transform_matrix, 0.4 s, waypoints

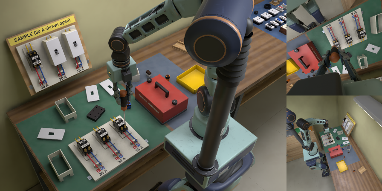R 329 185 1025, 0 0 -100, 16 99 0, 32. Base. Camera -399 664 1920, 55 -44 -71, -62 -79 1
matrix: -0.987 0.158 0.002 0.329 0.158 0.987 -0.002 0.185 -0.002 -0.002 -1.000 1.025; gripper: 0.032
base: 0.000 0.000 0.000

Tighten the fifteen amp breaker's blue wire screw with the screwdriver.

matrix: -0.929 0.370 0.000 0.327 0.370 0.929 0.002 0.183 0.001 0.002 -1.000 1.019; gripper: 0.000
